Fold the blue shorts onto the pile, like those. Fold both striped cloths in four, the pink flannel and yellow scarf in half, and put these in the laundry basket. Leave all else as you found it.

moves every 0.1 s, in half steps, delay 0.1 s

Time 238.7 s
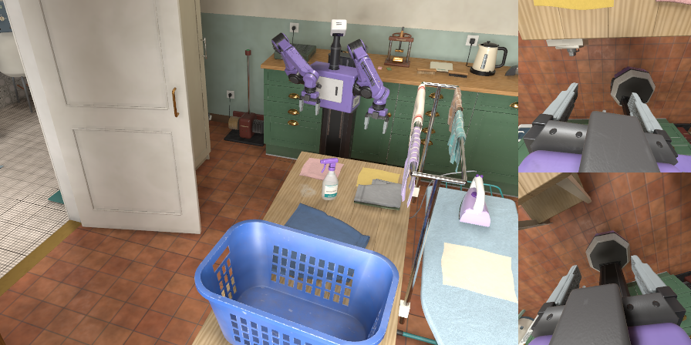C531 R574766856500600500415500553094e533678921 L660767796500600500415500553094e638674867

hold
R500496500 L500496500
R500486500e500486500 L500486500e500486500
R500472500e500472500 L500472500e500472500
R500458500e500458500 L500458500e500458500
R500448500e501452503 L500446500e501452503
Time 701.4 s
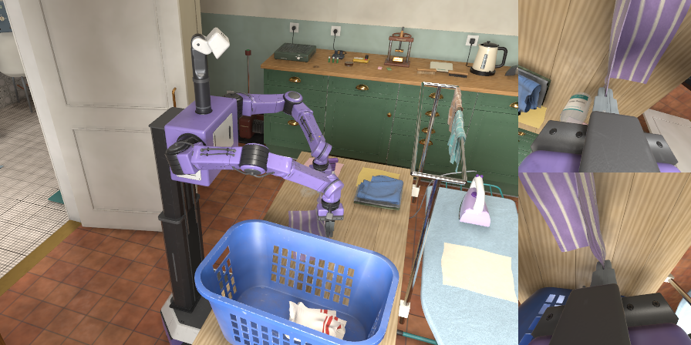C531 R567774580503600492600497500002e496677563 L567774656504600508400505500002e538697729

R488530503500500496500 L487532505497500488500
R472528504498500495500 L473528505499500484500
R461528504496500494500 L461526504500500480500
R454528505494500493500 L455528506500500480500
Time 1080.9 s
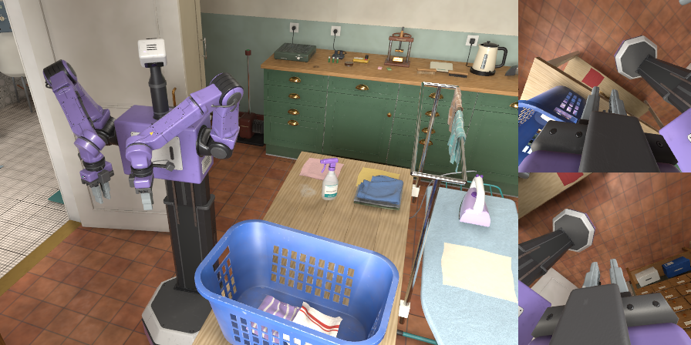C531 R367714566500600500445500417021e327626636 L408714556500600500489500599021e476626599

B425500499
B426500499
B426500500
B427500500
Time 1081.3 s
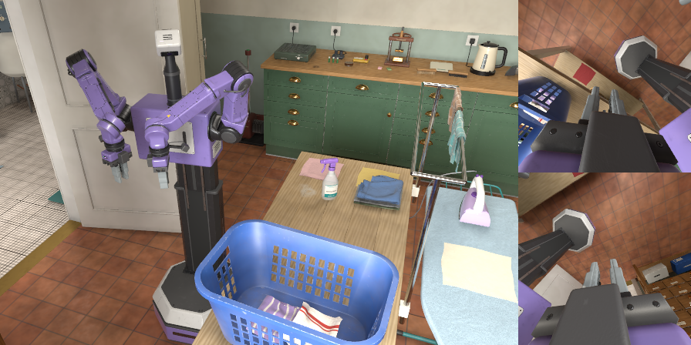C531 R374714598500600500444500417021e335626667 L415714588500600500489500599021e483626631

B428500500
B430500500
B432500500
B434500500
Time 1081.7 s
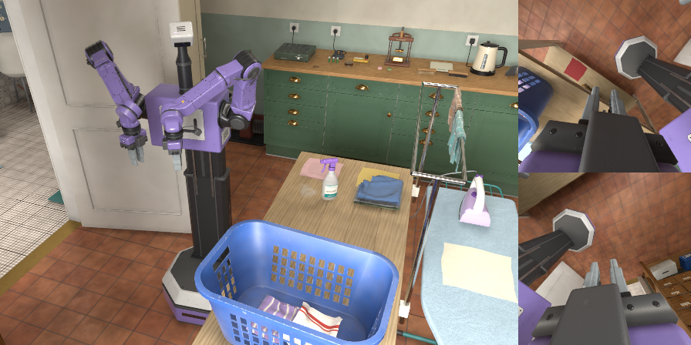C531 R381714628500600500444500417021e342626697 L423714619500600500489500599021e490626661

B437500500
B440500500
B444500499
B447500499
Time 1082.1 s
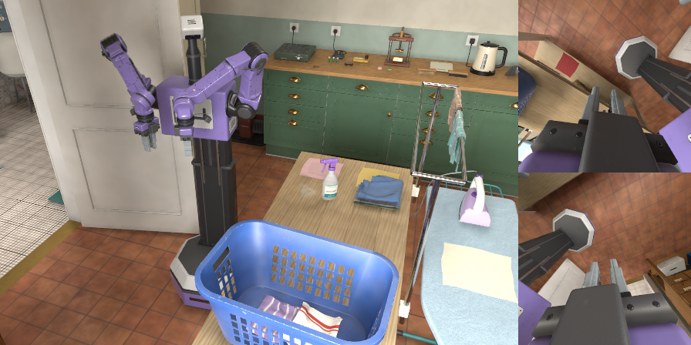C531 R388714655500600500444500417021e348626723 L429714645500600500489500599021e497626686

B451500500
B456500500
B460500500
B465500500
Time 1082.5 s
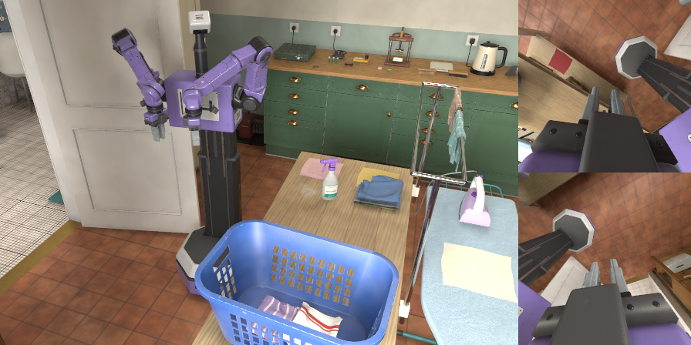C531 R393714675500600500444500417021e353626742 L434714665500600500489500599021e501626705

B470500500
B475500500
B480500500
B485500500
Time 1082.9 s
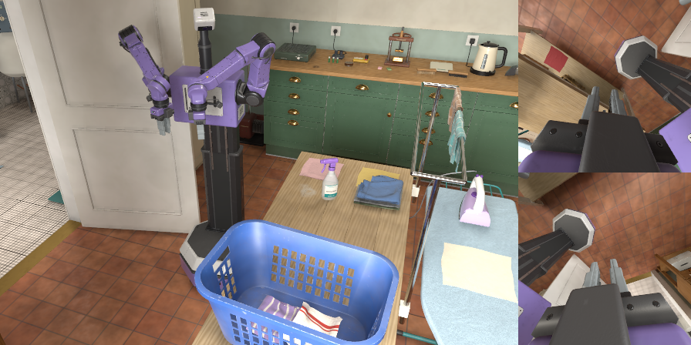C531 R396714687500600500444500417021e355626753 L437714677500600500489500599021e504626717

B491500500
B496500500
B499500503
B500500509
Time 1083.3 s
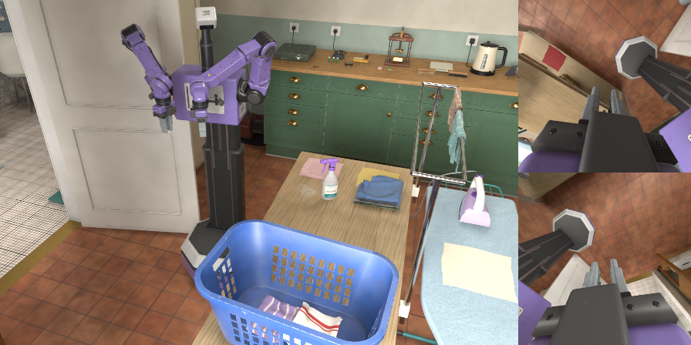C531 R396714690500600500444500417021e356626756 L438714681500600500489500599021e505626719

B500500517
B500500525
R504498502 B500500532
B500500539
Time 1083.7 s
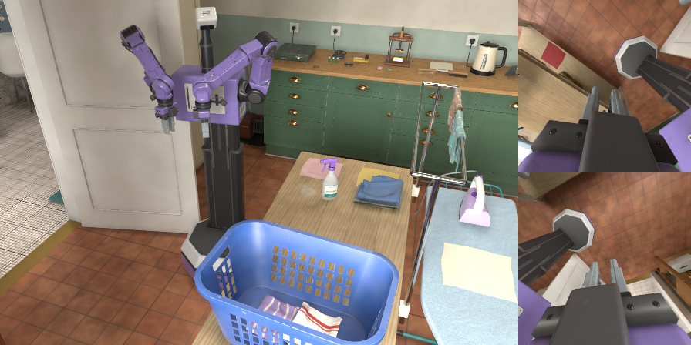C531 R401714688500600500449500414021e358626750 L443714680500600500484500599021e509626724

L503500499 B499500545
B499500550
R502500501 B499500556
B499500562
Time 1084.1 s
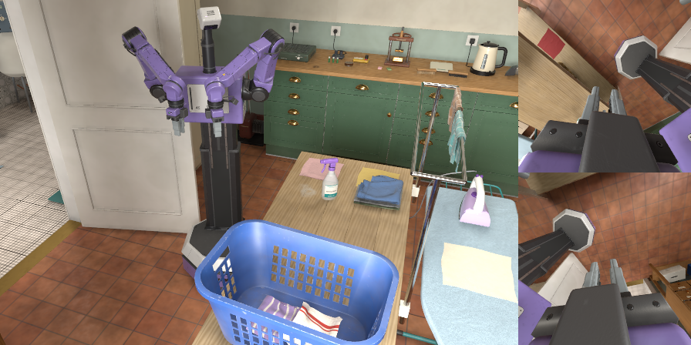C531 R415714683500600500462500408021e364626738 L458714682500600500470500595021e517626735

B499500567
B500500570
L502500501 B500500574
B499500577
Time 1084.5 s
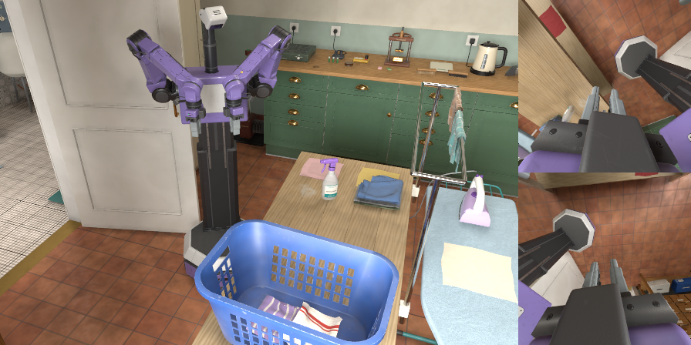C531 R433714681500600500479500402021e371626727 L475714687500600500454500589021e523626747

R500500500 B499500580
B499500582
B499500584
B499500585
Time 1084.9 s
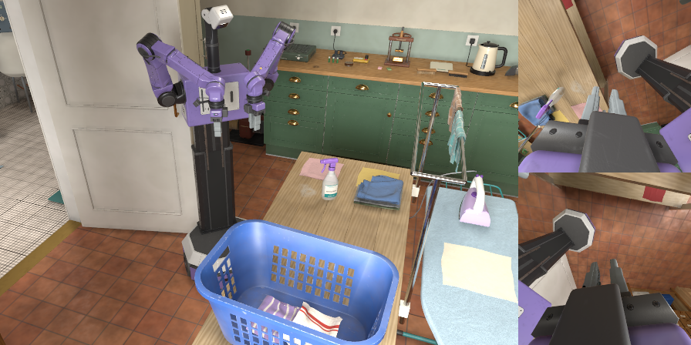C531 R457714682500600500502500400021e387626713 L497714698500600500434500575021e529626769

B499500585
B499500584
B499500582
B499500581
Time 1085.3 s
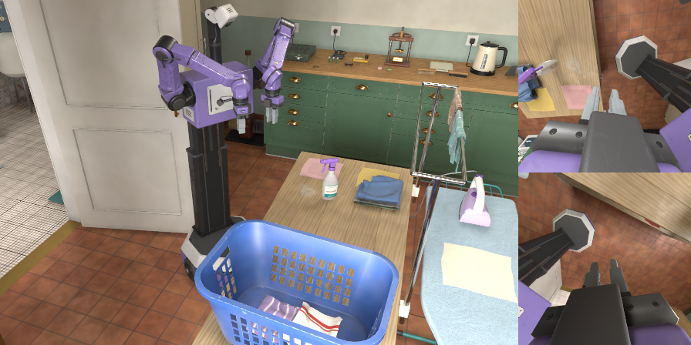C531 R482714690500600500528500404021e406626702 L516714716500600500417500556021e530626792

B499500578
B499500575
B499500571
B499500568
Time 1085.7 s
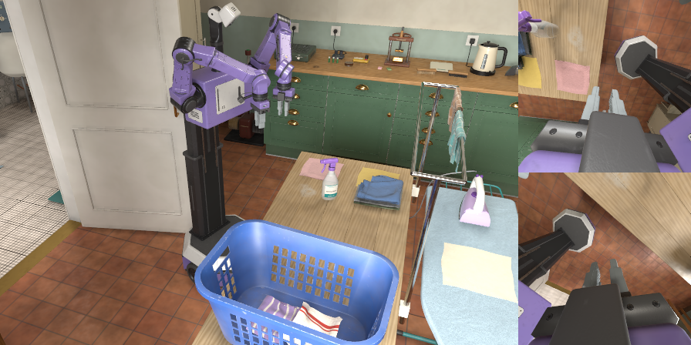C531 R502714703500600500550500413021e426626696 L530714736500600500406500535021e525626813

B499500563
B500500557
B500500551
B499500545
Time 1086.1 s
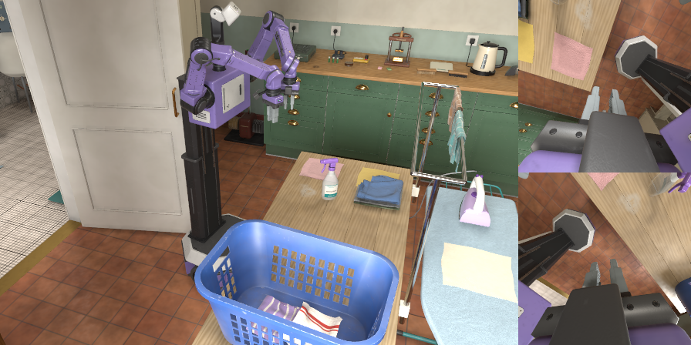C531 R518714719500600500567500426021e446626696 L537714757500600500401500514021e515626832

L499500497 B499500539
B500500533
B500500526
R499500497 B500500518
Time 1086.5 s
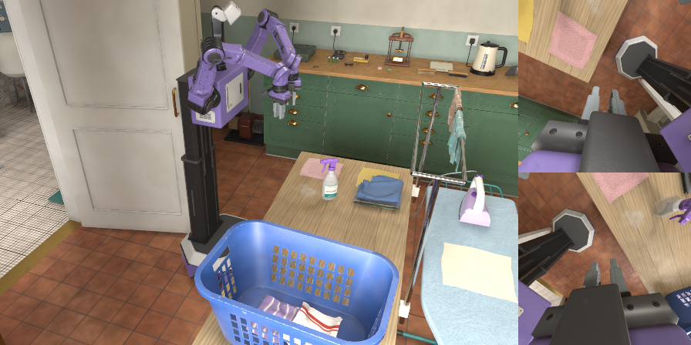C531 R524714727500600500574500433021e453626697 L539714767500600500400500504021e511626838

L499500497 B500500511
hold
hold
hold
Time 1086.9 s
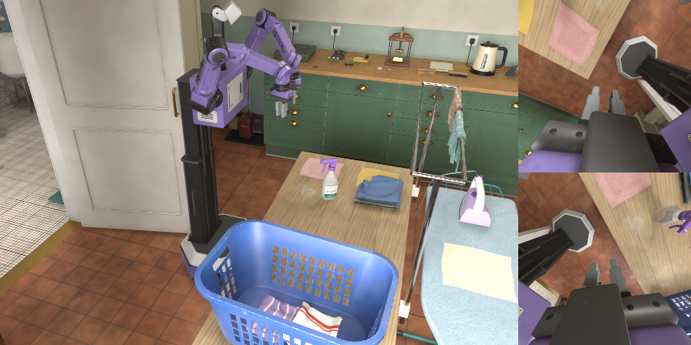C531 R526714730500600500577500436021e456626697 L540714770500600500400500500021e508626841

hold
hold
R520520509500496500500 L521520507500504500500
R540542518500492500503 L540542514500508500503
